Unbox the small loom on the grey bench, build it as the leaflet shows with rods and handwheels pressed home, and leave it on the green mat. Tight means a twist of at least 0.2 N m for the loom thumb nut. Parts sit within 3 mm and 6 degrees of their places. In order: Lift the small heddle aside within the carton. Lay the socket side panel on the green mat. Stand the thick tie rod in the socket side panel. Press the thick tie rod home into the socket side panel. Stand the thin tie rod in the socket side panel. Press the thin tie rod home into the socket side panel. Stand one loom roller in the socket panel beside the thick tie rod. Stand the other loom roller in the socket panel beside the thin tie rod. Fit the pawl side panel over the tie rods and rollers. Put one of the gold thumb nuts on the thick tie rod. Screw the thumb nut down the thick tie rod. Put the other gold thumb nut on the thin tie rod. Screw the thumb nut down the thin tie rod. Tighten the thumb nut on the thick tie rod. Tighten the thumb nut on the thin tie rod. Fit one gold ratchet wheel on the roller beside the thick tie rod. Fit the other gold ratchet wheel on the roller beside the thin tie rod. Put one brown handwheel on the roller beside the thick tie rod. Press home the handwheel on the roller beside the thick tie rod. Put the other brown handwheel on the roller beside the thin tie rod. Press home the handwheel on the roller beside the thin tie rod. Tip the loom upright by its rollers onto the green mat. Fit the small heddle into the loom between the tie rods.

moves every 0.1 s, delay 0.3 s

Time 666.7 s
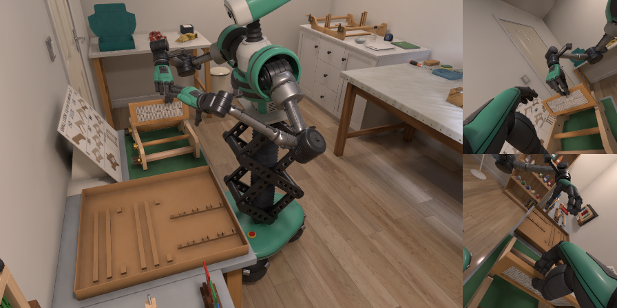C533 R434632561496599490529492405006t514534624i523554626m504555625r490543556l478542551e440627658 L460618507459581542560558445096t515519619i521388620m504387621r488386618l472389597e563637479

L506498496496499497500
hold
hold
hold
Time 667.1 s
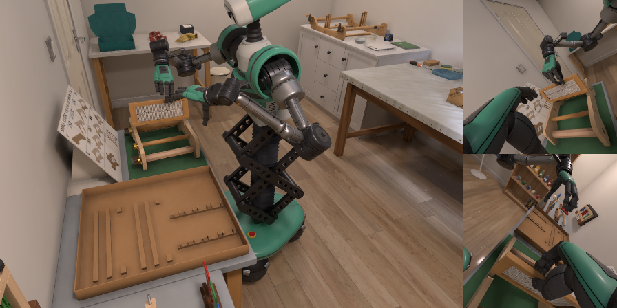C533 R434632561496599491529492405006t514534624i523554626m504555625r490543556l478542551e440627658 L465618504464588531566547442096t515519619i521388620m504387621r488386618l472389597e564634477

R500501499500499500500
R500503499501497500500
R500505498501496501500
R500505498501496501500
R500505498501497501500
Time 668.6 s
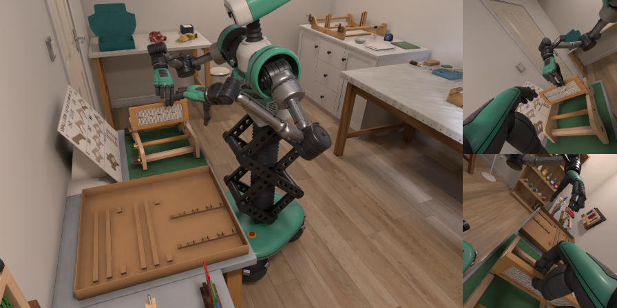C533 R434635560496600492536494407006t514534624i523554626m504555625r490543556l478542551e440628656 L465618504465588531566547442096t515519619i521388620m504387621r488386618l472389597e564634477

R500505500t506535483m504483490
R500505500
R500505500t505536483m500485492
R500505500m499486493
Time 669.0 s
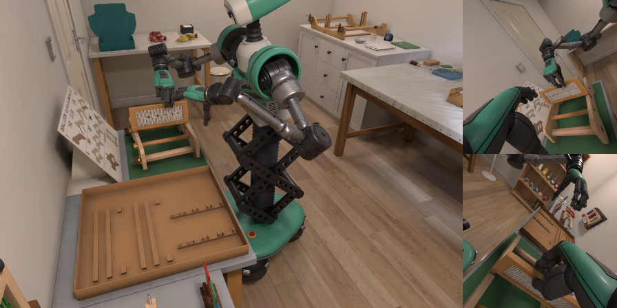C533 R434637560495600492536495407006t514534624i522554626m505555625r490543556l478542551e440629656 L465618504465588531566547442096t515519619i521388620m504387621r488386618l472389597e564634477

R500505500m498488493
R501506500
R501506500m501484491
R500505500m500485492
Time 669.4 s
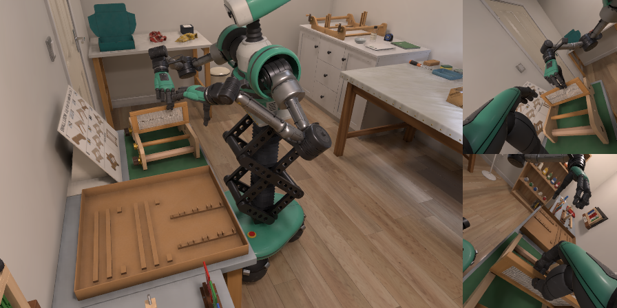C533 R434639560495600492536495407006t513534624i522554626m504555625r490543556l478542551e441630657 L465618504465588531566547442096t515519619i521388620m504387621r488386618l472389597e564634477

R500504500
R500505500
R500505500t506536483m497488494
R500505500
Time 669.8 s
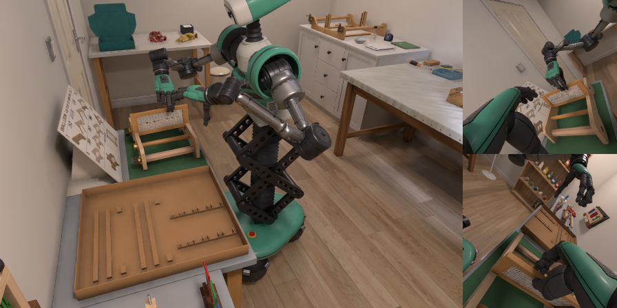C533 R434641560495600492536495407006t514534624i522554626m509555625r490543556l478542551e441631658 L465618504465588531566547442096t515519619i521388620m504387621r488386618l472389597e564634477

R500505500
R500505500m497487493
R500505501
R501505501
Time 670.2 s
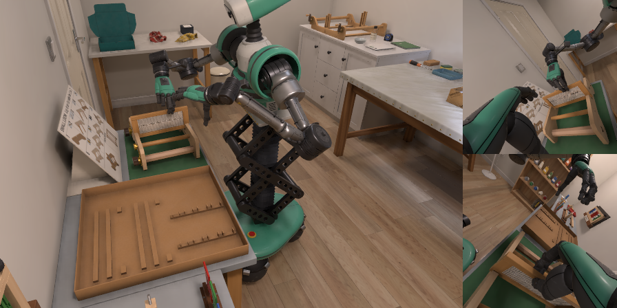C533 R434644560495600492536495407006t514534624i523554626m508555625r490543556l478542551e442632658 L465618504465588531566547442096t515519619i521388620m504387621r488386618l472389597e564634477

R501505500t508535483m499485492
R500505500
R500505500
R500504500
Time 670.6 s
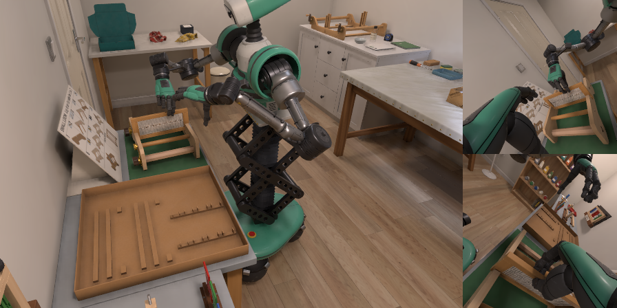C533 R434646560495600492536495407006t513534624i522554626m506555625r490543556l478542551e443633659 L465618504465588531566547442096t515519619i521388620m504387621r488386618l472389597e564634477

R500500500
hold
hold
hold
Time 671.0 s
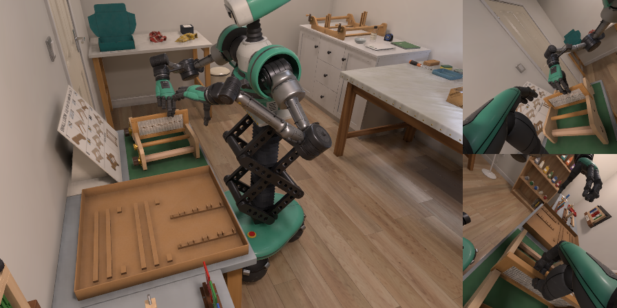C533 R434646560495600492536495407006t513534624i522554626m505555625r490543556l478542551e443633659 L465618504465588531566547442096t515519619i521388620m504387621r488386618l472389597e564634477

hold
R500500500
Rt504519493i499489495m500492496
Rt499500500i500499500m500499500
Rt500499500i499501500m500501500
Rt500499500i499502500m500502500
Rt500499500i499502500m500502500
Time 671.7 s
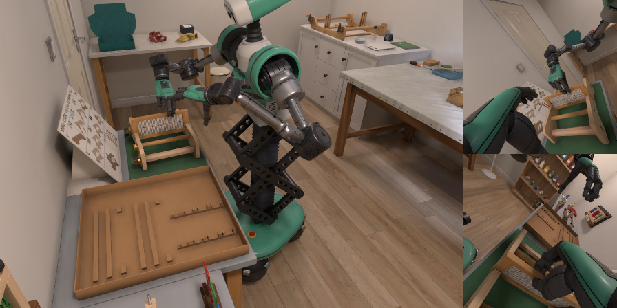C533 R434646560495600492536495407007t513532624i523554626m506555625r490543556l478542551e443633659 L465618504465588531566547442096t515519619i521388620m504387621r488386618l472389597e564634477

Rt500498500i500503500m500503500
Rt501493500i500510500m500508500r500498503l500499501
Rt502490500i501514499m500513500r500497504l501497503
Rt502493500r500498506l501498505
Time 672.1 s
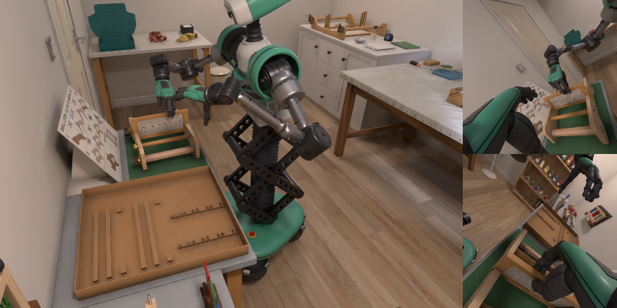C533 R434647560495600492536495407012t513530624i522557626m506558625r490543556l478542551e443633659 L465618504465588531566547442096t515519619i521388620m504387621r488386618l472389597e564634477

Rt501497500l500499503
Ri501502500r500500503l500500502
Rt500501500r500500502l500500502
Rr500500502l501499502
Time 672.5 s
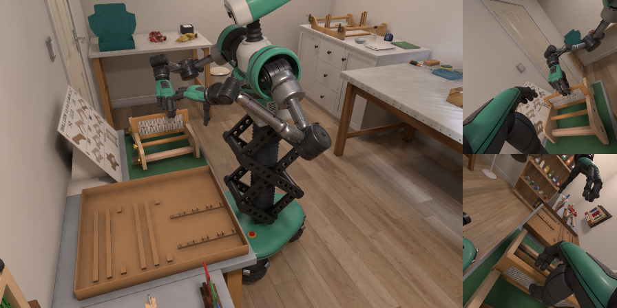C533 R434647560495600492536495407034t515522624i523571625m506570625r490540562l479539556e443633659 L465618504465588531566547442096t515519619i521388620m504387621r488386618l472389597e564634477

Rr500500502l501500502
Rr500500502
Rl500500501
Rm501501500r500500501l500500501
R500494500
R500484500
R500474501499502500500
R500468502498505500500
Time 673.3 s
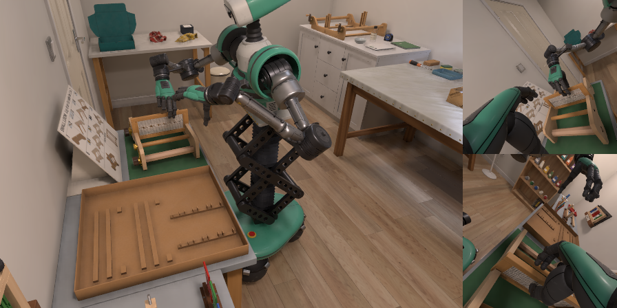C533 R434646560495600492536495407034t515523624i524571625m506571625r490540566l479539559e443633659 L465618504465588531566547442096t515519619i521388620m504387621r488386618l472389597e564634477

R499469504496510500500
R499473506495514499500
R498479508494516499500
R497482510493517499500
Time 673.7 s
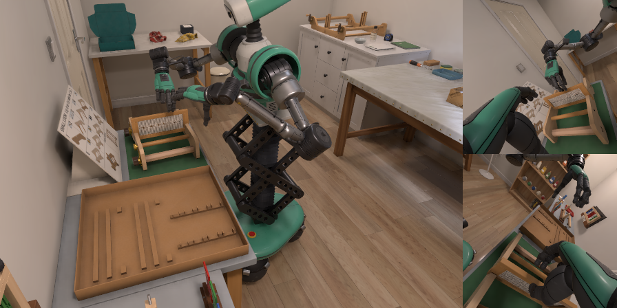C533 R434636560494599491532493405034t515523624i524571625m507572625r490540566l479539559e441629658 L465618504465588531566547442096t515519619i521388620m504387621r488386618l472389597e564634477

R497483511493517499500
R497483512493517499500
R497484512494517500500
R497486512494515500500
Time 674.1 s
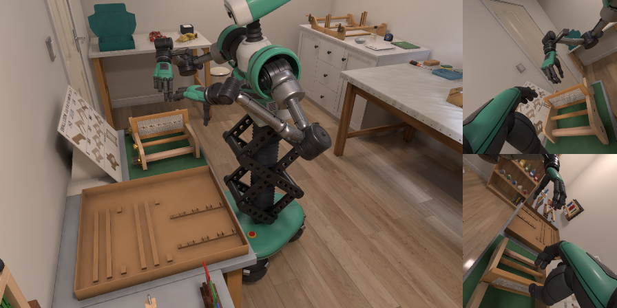C533 R433627563492598483510484402034t515523624i524571625m507572625r490540566l479539559e443628665 L465618504465588531566547442096t515519619i521388620m504387621r488386618l472389597e564634477

R497489510495512499500
R498491508497509499500
R498493504498506500500
hold
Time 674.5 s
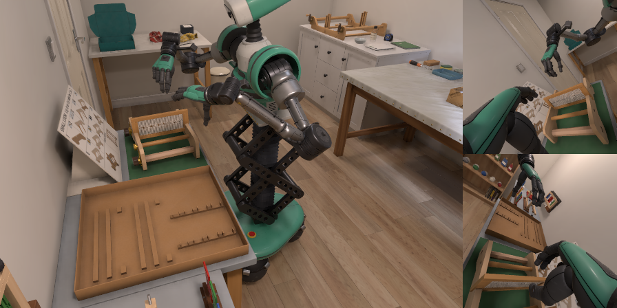C533 R431621568489596476488475404034t515523624i524571625m507572625r490540566l479539559e445627672 L465618504465588531566547442096t515519619i521388620m504387621r488386618l472389597e564634477

hold
R500500501
hold
hold
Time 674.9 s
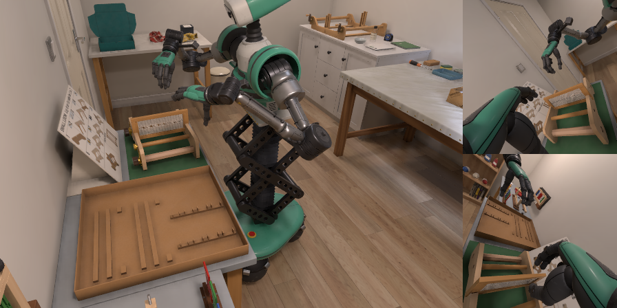C533 R431619569487596475481473406034t515523624i524571625m507572625r490540566l479539559e446627673 L465618504465588531566547442096t515519619i521388620m504387621r488386618l472389597e564634477

hold
hold
hold
hold
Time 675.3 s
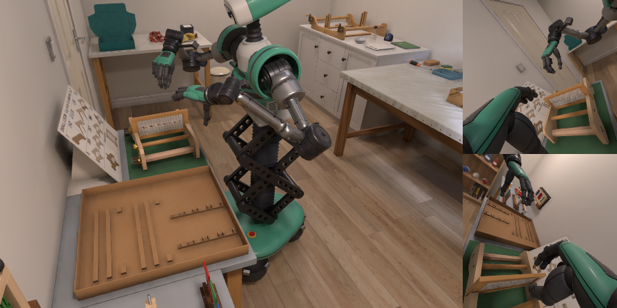C533 R431619570487596475481473406034t515523624i524571625m507572625r490540566l479539559e446627674 L465618504465588531566547442096t515519619i521388620m504387621r488386618l472389597e564634477

hold
hold
hold
hold
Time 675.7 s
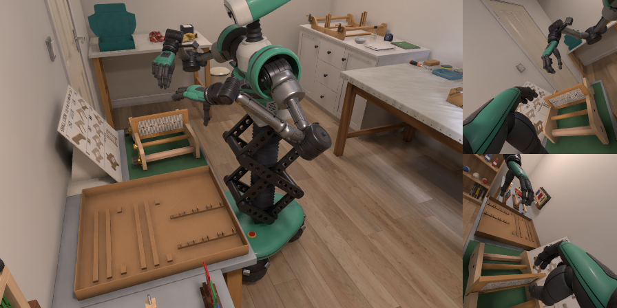C533 R431619569487596475481473406034t515523624i524571625m507572625r490540566l479539559e446627674 L465618504465588531566547442096t515519619i521388620m504387621r488386618l472389597e564634477

hold
hold
hold
hold
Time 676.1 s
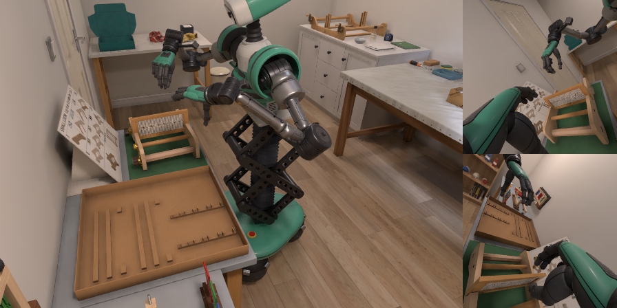C533 R431619569487596475481473406034t515523624i524571625m507572625r490540566l479539559e446627674 L465618504465588531566547442096t515519619i521388620m504387621r488386618l472389597e564634477

done
